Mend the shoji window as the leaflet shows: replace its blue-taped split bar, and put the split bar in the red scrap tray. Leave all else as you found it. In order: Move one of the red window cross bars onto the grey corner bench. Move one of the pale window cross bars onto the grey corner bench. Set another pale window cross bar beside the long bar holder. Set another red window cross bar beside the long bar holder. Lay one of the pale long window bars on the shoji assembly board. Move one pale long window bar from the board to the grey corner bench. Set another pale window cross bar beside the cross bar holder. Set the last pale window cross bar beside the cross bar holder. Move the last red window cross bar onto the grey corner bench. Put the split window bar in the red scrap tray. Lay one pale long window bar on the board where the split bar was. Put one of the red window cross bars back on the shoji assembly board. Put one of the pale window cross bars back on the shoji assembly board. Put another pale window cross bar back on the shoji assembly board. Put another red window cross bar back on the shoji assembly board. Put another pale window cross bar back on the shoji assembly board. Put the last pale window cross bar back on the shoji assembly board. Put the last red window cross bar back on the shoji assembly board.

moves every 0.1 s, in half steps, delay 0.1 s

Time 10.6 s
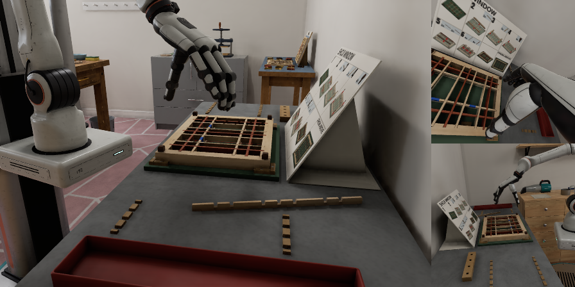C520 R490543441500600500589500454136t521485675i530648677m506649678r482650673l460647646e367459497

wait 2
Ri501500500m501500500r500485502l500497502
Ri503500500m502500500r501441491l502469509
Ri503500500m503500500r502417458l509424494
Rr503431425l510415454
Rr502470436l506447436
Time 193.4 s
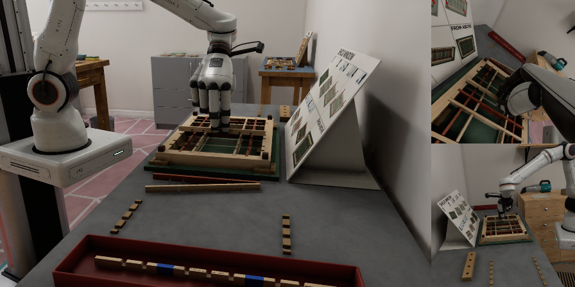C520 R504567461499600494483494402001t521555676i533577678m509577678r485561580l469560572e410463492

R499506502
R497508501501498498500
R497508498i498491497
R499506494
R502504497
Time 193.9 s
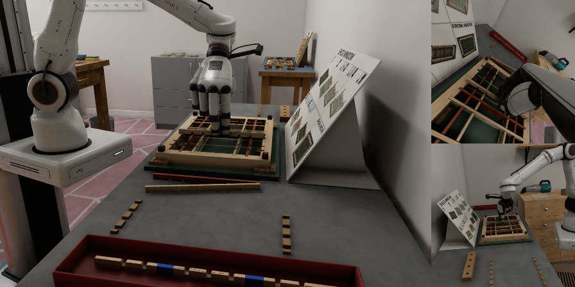C520 R504569461500600494484494401001t521555676i533577678m509577678r485561580l469560572e410463492

R501506498
R500506500
R497506501
R497508501
R497508501
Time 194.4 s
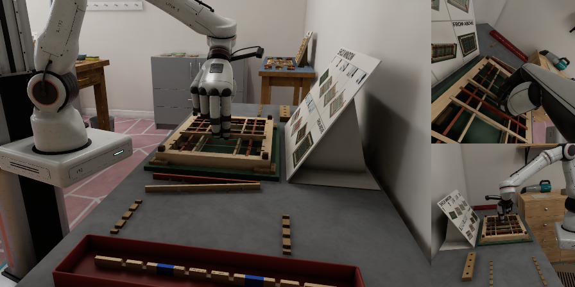C520 R505571461500600494484494401001t521555676i533577678m509577678r485561580l469560572e412464492

R498506499
R498502499t501508497i499495498m500496498
R498502499t500501500i500499500m500499500
Rt500499500i500501500m500501500
Rt500499500i500502500m500502500
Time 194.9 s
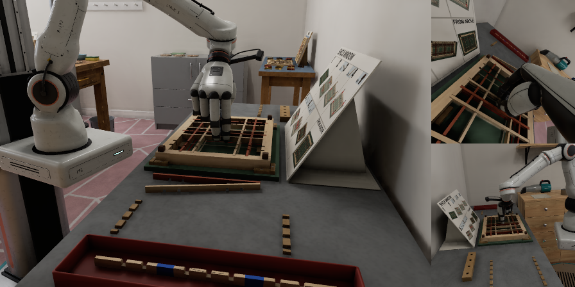C520 R505572461500600494484494401003t521553676i533578679m509577678r485561580l469560572e412464492

Rt500498500i500502500m500502500
Rt500498500i500503500m500503500
Rt500498500
Rt500497500
R498492499
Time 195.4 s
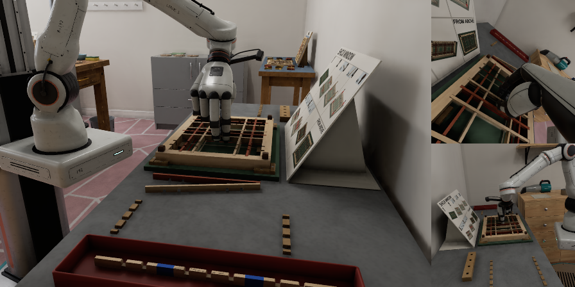C520 R505572461500600494484494401008t521552676i533581678m509581678r485561580l469560572e412464492

R498482499t500497500
R497468491
R493460478t500499500i500502500m500501500r500499502l500499502
R488468448502498501500t500501501r501496505l500500504
R482482414502494501500i500501500m500501500r500497509l500498505
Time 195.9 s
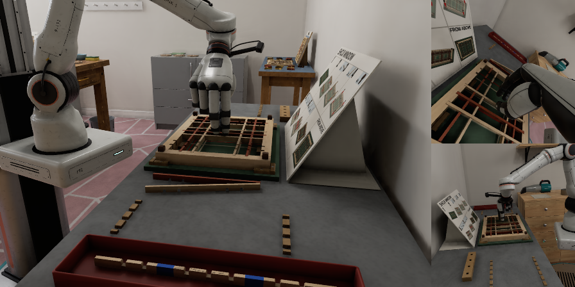C520 R504565455500600495485495401012t521549676i533583678m509582678r486559582l468559574e408462491

R479494393502492501500m500501500r500499506l501497508
R477498389503490499500r500500504
R479498390503488499500r500500503l501500502
R479498390500488500500r500500503l501500502
R477498392500490500500r500500503l501500502
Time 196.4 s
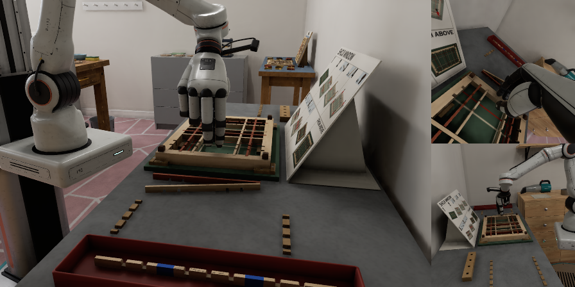C520 R499564429499600499494499400011t521550677i533583678m509583678r486557590l469557581e404461486

R477500389500490500500r500500503l501499503
R480512399499492497500
R482530410498494499500
R487540438r500500501
R493540471
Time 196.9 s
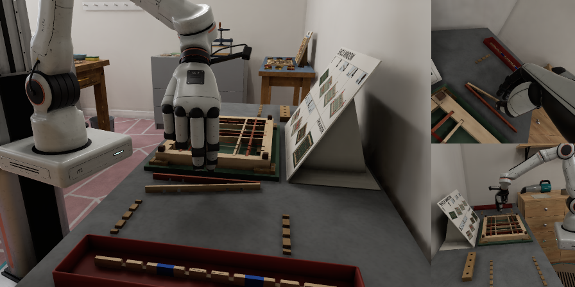C520 R494570402499600501502501400011t521550677i533583678m509583678r486557593l470556585e405462477

R496528492497500498500
hold
hold
hold
hold
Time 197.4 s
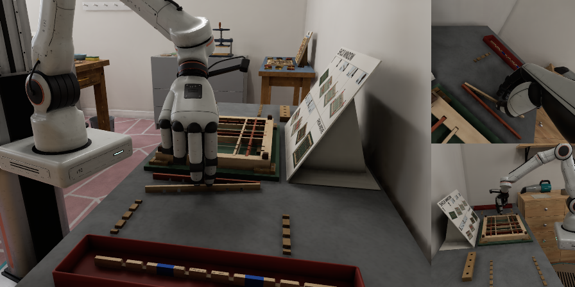C520 R494574401500600499502499400011t521550677i533583678m509583678r486557594l470556585e406463477

hold
hold
R499500502
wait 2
R499510502
R499520502
R497520501
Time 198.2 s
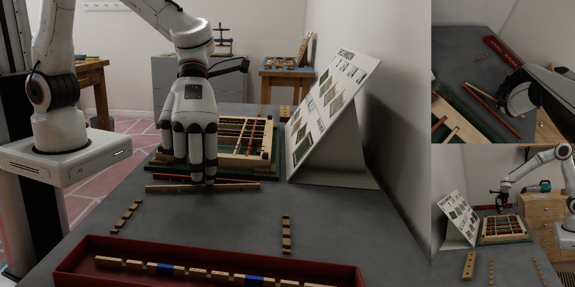C520 R494575401500600499502499400011t521550677i533583678m509583678r486557594l470556585e407463477

R498514499t500504500i500496500m500497500
R498508499t500506500i500494500m500495500
R497504501t500506500i500493500m500495500
Rt500503500i500493500m500495500
Rt501507497i500497498m500497498r500500499l500500499
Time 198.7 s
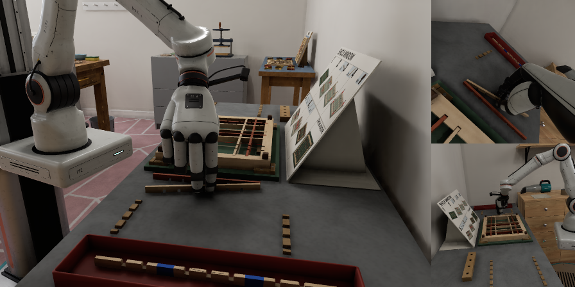C520 R494578401500600499502499400003t521554677i534578679m509579678r486557594l470556585e408464476

Rt502514495i499495497m500495497r500500496l500500496
R500496500t502520493i498493496m499494496l501500496
R500488500t502518494m499493496r500500496l501501496
R499480502i498491496m499492496r500500496l501501496
R497470501r500500496
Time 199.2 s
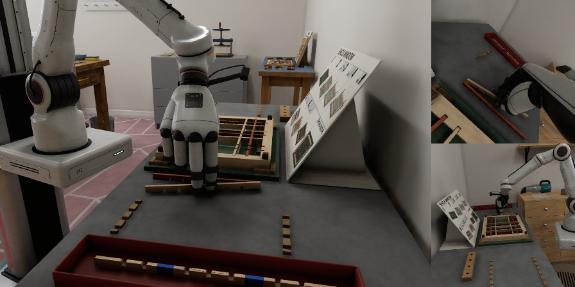C520 R494577401500600499502499400001t521556676i534577678m508578678r486557589l470556580e407463476

R497460501i498491497r500501496l500501497
R497456501r500501496l500501497
R500458500
R500476500r499501496l500501497
hold
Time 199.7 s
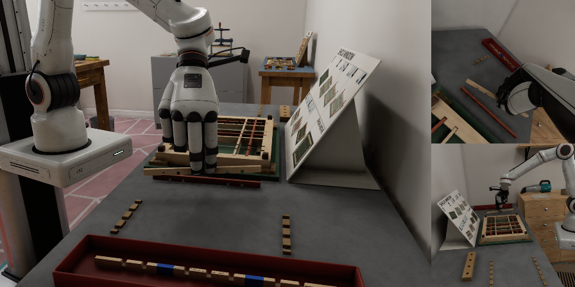C520 R494567401500600499502499400001t521556676i534577678m508578678r486558583l470558575e404462478

hold
R499482509r500502499l500501499
R500468524
R507470556498504499500
R513482587497510501500r499502499
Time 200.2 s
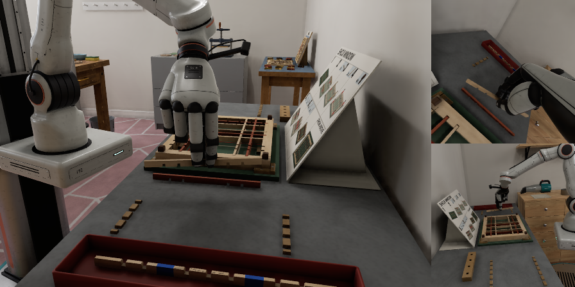C520 R495564403500600499502499400001t521556676i534577678m508578678r486560580l469559573e402461479

R517492602499514502500
R515498608499518502500
R515502608499522502500
R516504606499522502500
R516512596501516503500
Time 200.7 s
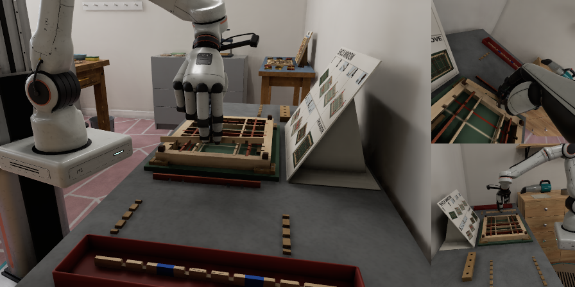C520 R499561432500600495485495401001t521556676i534577678m508578678r485561580l469560572e405461486

R511520578502508504500
R505526545503504502500
R501524520
R498514503
hold
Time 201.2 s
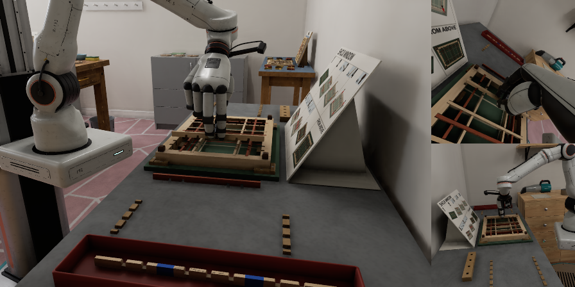C520 R502567447498600495479495402001t521556676i534577678m508578678r485561580l469560572e410463488

hold
hold
R498502499
R500506500
R500510500
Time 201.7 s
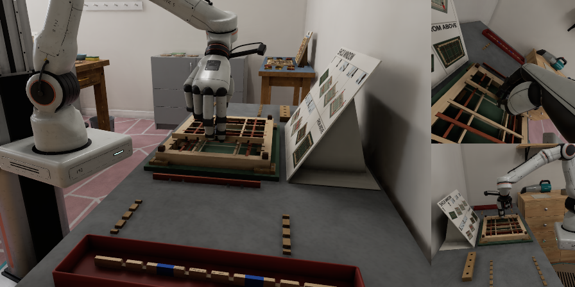C520 R502567447498600496479495402001t521556676i534577678m508578678r485561580l469560572e410463488

R499510497
R498508496
R499504497i497490496
R501502498
R500504500
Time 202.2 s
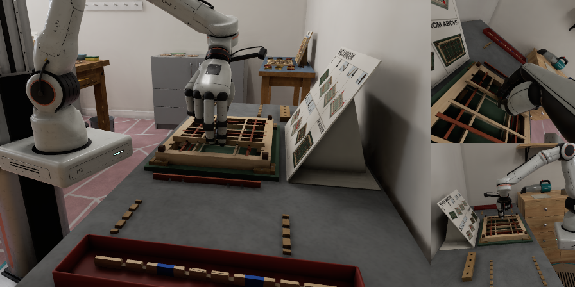C520 R502569446498600496479495402001t521556676i533577678m508578677r485561580l469560572e411463488

R497508501
R497508501
R498506499
R498504499
R498504499t501509497i499495498m500496498
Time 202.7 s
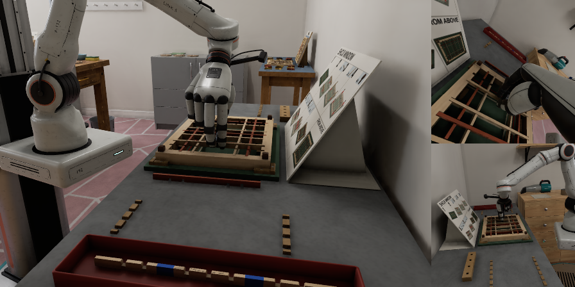C520 R502572446498600496479495402001t521556676i533577678m508578677r485561580l469560572e412464488

Rt500501500i500499500m500499500
Rt500499500i500501500m500501500
Rt500499500i500502500m500502500
R497500501t500498500i500502500m500502500
Rt500498500i500503500m500503500
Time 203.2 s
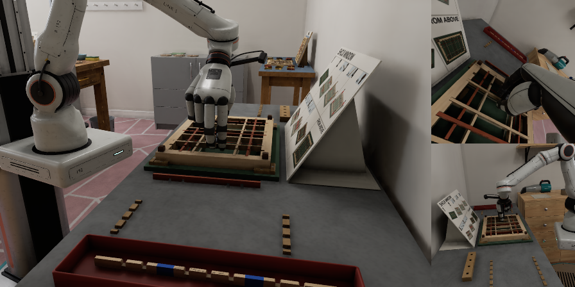C520 R502572446498600496479495402005t520553677i533580678m509580678r485561580l469560572e412464488

Rt500497500
Ri500502500m500501500r500500504l500500503
Rt501499500r500499506l501497507
R497490498r500498505l502495506
R498478496r500497509l501498506
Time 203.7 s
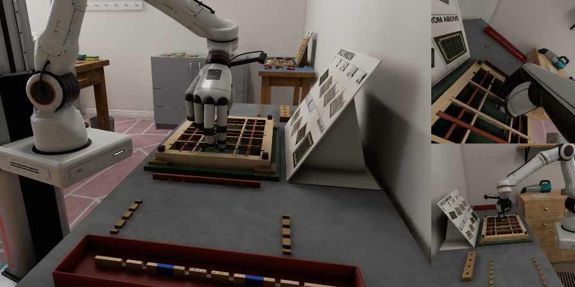C520 R502572446498600496479495402010t521551677i533582678m509582678r485560585l469557577e412464488

R496466488l500501504
R492460473501500498500r501498505l500501504
R485470441503498499500r500500503
R481484409503498499500r500500502
R477496392503498499500m500501500l501499501
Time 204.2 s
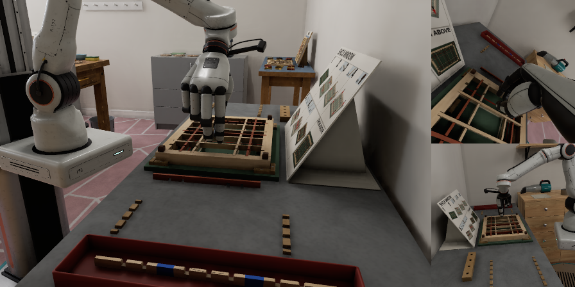C520 R500565434498600498480497402010t521551677i533582678m509582678r486557593l469556584e408462485

R476500391502496497500
R476516398
R479532415498498499500
R487542445498500499500
R493540475
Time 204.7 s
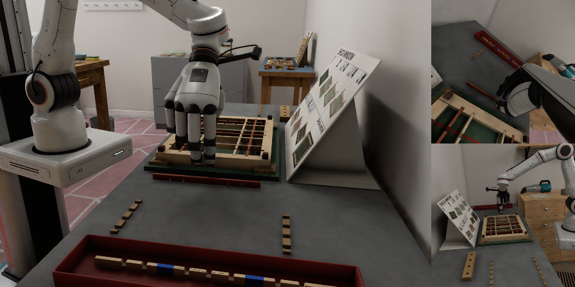C520 R495569411499600500482500402011t521551677i533582678m509583678r486557594l470556584e408463480

R496526495
hold
hold
R501508503
R501520503498498499500
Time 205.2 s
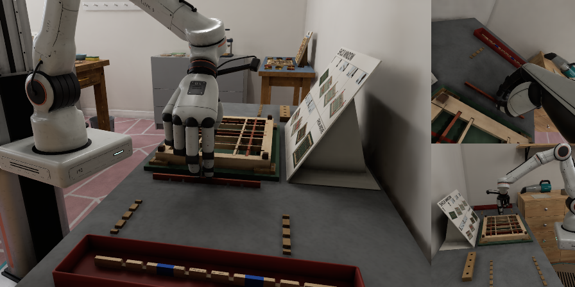C520 R495574409500600499482499402011t521551677i533582678m509583678r486557594l470556584e410464478

R499520502
R497514501t500503500i500496500m500497500
R497508501t500506500i500494500m500495500
R498504499i500494500
R500500500t500503500m500495500
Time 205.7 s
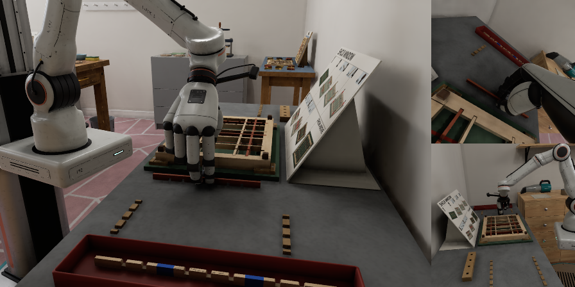C520 R495578410500600499483499402004t521554677i533579679m509580678r486557594l470556584e411464478

Rt500500499i500499499m500495500
Rt501506498i500495498m500499499r500500499
R497498501t501514495i499493497m500497497r500500496l500500497
R497490501t502520494i498490497m500495496l501500496
R497480501t502520494m500492496r500500496l501501496
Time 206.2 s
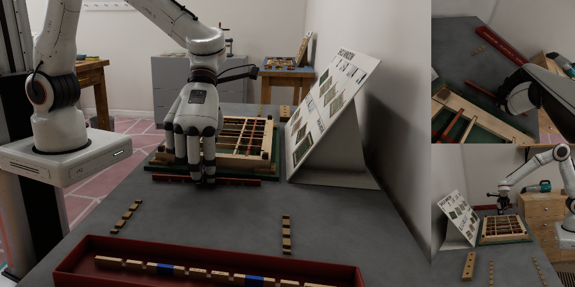C520 R495578410500600499483499401001t521555676i534576678m509579678r486557591l470556582e411464478

R498468499t502518494r500500496l501501496
R498458499r500500496
R497456501r500501496l501501497
R497460501r500501496l500501497
R500476500
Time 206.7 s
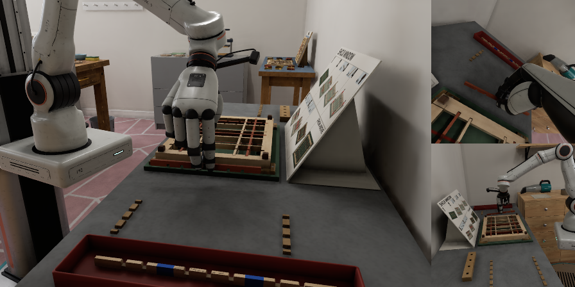C520 R495568410501600499483499401001t521556677i534577679m510579678r486558585l470558576e407463479

Rt503518494r500501496l500501497
R499500502
R497498501
R497496501i497490496r499502498l500501498
R500484507
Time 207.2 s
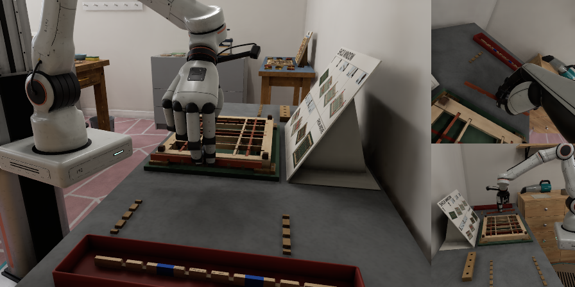C520 R495567410500600499483499401001t521556677i534577679m510579678r486558581l469559573e407463480

R502472521
R506470548499502502500
R509480575497506501500r500502499
R514490595497510498500
R515500601497510498500
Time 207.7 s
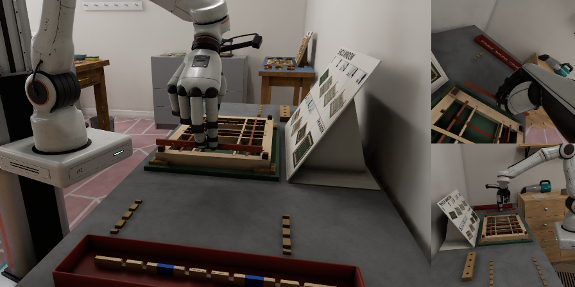C520 R497561425501600497479497402001t521556677i533577679m510579678r486561579l469560572e405461484

R513512587497508498500
R509522565
R504524537503502499500
R500520514
R499512502
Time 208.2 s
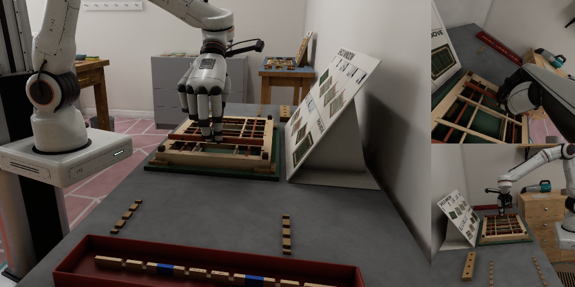C520 R500566439502600494474495403001t521556677i533577679m510579678r486561579l469560572e407462487

hold
hold
hold
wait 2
R498502499499500502500
R498506499
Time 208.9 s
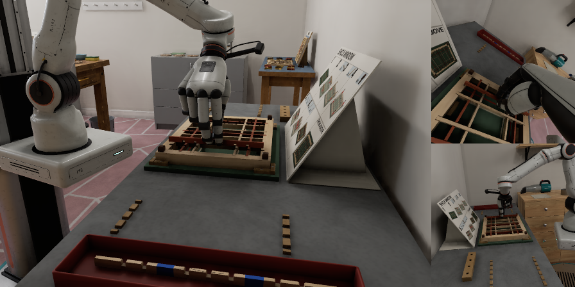C520 R500567439502600495475496403001t521556677i533577679m510579678r486561579l469560572e408462487

R498510499m498491496
R498508496
R499506497
R501502498
R502504501
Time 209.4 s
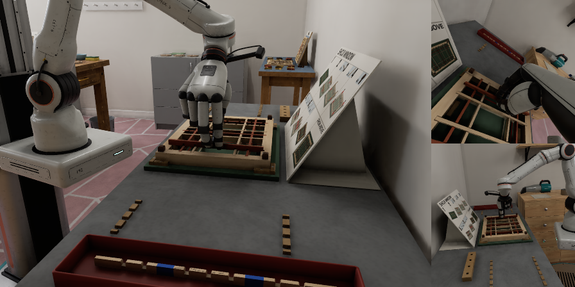C520 R500569439501600495475495403001t521556677i533577678m508579678r486561579l469560572e409463487

R500506500
R497508501
R497508501
R497506501
R498504499t503513496i499493498m500493497
